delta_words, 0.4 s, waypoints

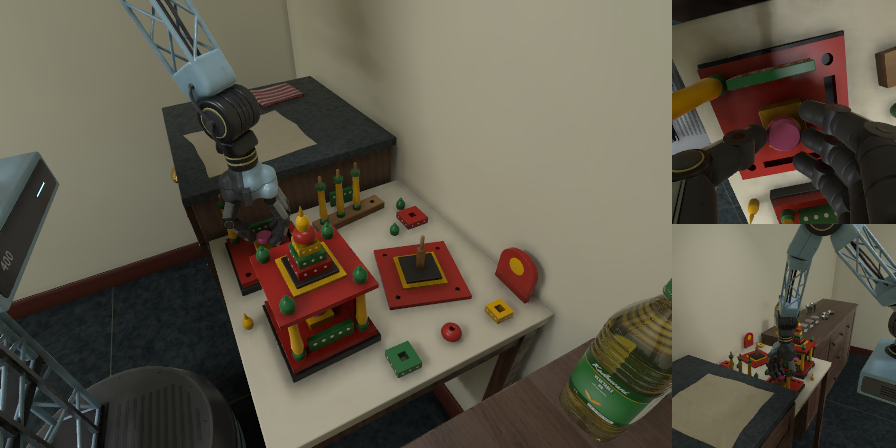R -202 522 625, 2 100 1, 99 -2 16, 33, tips 0 -29 176, 30 23 177, 0 27 178, -30 21 177. Base. Camera 1364, -4 63 77, 100 7 0

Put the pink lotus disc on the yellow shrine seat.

R down 11 close 15t500504499i500500500m500492498r500500500 B500500500
